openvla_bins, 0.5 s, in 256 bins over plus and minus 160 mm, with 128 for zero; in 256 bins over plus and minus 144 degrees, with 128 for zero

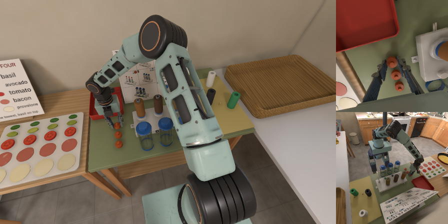R -271 62 824, 0 62 78, 97 -20 16, 35. Base. Head -15 52. Camera 714, 0 -62 -78

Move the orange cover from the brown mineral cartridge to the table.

128 131 131 128 128 128 90 128 128 128 128 128
